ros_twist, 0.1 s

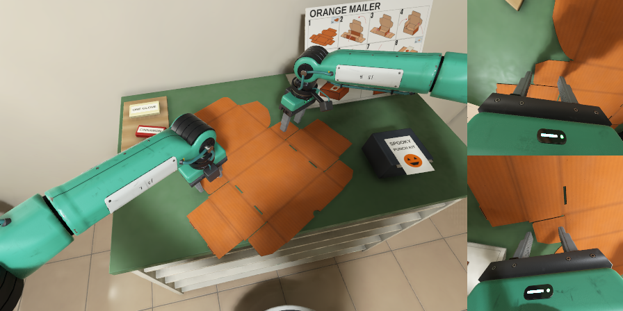R 719 -235 26, -2 9 -100, -31 95 9, 55. L 621 71 25, 3 -8 -100, 32 -94 9, 55. Base. Camera 300 123 612, 52 -20 -83, -37 -93 -1

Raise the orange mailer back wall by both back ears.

right_twist: {linear: {x: -0.002, y: 0.022, z: -0.024}, angular: {x: 0.00, y: 0.00, z: 0.00}}
right_gripper: {position: 0.055}
left_twist: {linear: {x: 0.004, y: -0.011, z: -0.025}, angular: {x: 0.00, y: 0.00, z: 0.00}}
left_gripper: {position: 0.055}
cmd_vel: {linear: {x: 0.000, y: 0.000}, angular: {z: 0.00}}
